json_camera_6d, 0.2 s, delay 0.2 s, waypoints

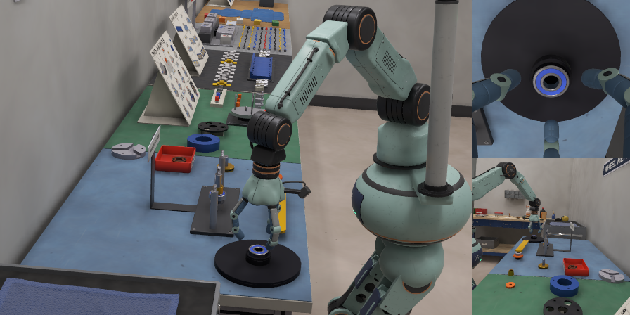R 54 176 1543, -7 93 35, -55 26 -80, 71, tips 0 -43 146, 37 22 147, -37 22 146. Base. Camera 1648, 6 -93 -36
{"arm": {"position": [0.054, 0.176, 1.543], "rotation": [0.834, 0.247, -0.493, -0.547, 0.262, -0.795], "gripper": 0.071, "thumb": [0.000, -0.043, 0.146], "index": [0.037, 0.022, 0.147], "middle": [-0.037, 0.022, 0.146]}, "base": [0.000, 0.000, 0.000]}

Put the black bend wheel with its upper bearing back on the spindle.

{"arm": {"position": [0.054, 0.181, 1.545], "rotation": [0.832, 0.249, -0.495, -0.550, 0.257, -0.795], "gripper": 0.070, "thumb": [0.000, -0.043, 0.146], "index": [0.037, 0.021, 0.147], "middle": [-0.036, 0.022, 0.146]}, "base": [0.000, 0.000, 0.000]}
